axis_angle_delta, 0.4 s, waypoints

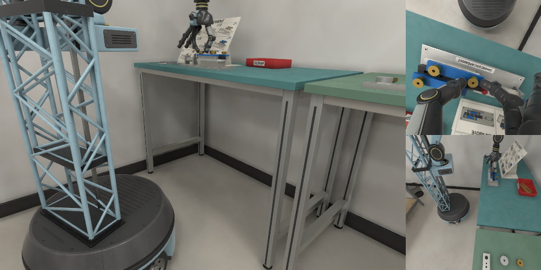R 590 -140 947, 0 -1 -100, 6 100 -1, 29, tips 0 -28 176, 30 125 157, 0 25 178, -30 125 157. Base. Camera -510 -825 951, 80 49 -35, 53 -85 1

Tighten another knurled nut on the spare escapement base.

position: 0.0 0.1 0.1; rotation: 0.02 -0.10 -1.00 0.2; gripper: 0.6; thumb: 0.0 0.8 -0.1; index: 0.0 0.2 -0.2; middle: 0.0 -1.5 -0.1; ring: 0.0 0.2 -0.2
base: 0.0 0.0 0.0
